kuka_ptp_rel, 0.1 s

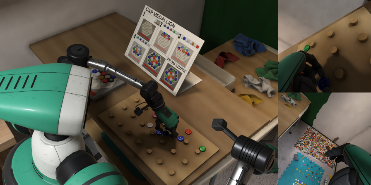R joints 34 106 13 103 106 -87 16, 409 -422 1225, 0 0 -100, 100 0 0, 96, tips 15 -12 123, 21 106 124, 4 106 125, -13 107 122, -28 104 102. L joints 97 38 -97 104 90 -47 -6, 480 -4 888, 0 2 -100, -34 94 2, 13, tips 17 -27 107, 18 -65 108, 7 -44 66, -10 -41 59, -22 -41 53. Torso joints 223. Base. Camera -70 -586 1914, 41 58 -70, 82 -57 0

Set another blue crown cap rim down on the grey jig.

R: PTP_REL {A1 0.09, A2 -0.07, A3 -0.04, A4 -0.02, A5 -0.04, A6 -0.06, A7 -0.04}
L: PTP_REL {A1 -0.16, A2 3.71, A3 0.21, A4 1.34, A5 1.62, A6 -0.37, A7 -3.13}
L: GRIP(0.0)
